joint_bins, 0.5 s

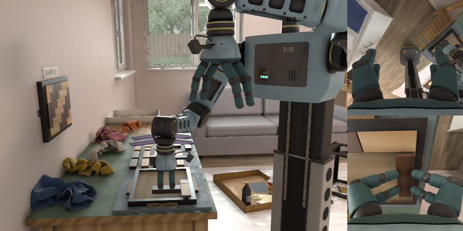R joints 24 18 -29 85 26 -99 -23, 480 -184 49, -1 -1 -100, 64 77 -1, 20, tips 19 -18 108, 19 18 108, -19 18 108, -19 -18 108. L joints 104 20 -87 64 -82 102 -44, 561 110 396, 0 0 -100, 0 -100 0, 112, tips 19 66 131, 19 -66 131, -19 -66 131, -19 66 131. Torso joints 817. Camera 1074 537 491, -65 -74 -20, -75 66 -2

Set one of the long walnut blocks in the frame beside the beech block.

127 128 129 127 128 131 128 12 128 128 128 128 128 128 128 128 128 128 128 128 128 128 128 128 128 128 128 255 128 128 128 128 128 128 128 128 128 128 128 128 128
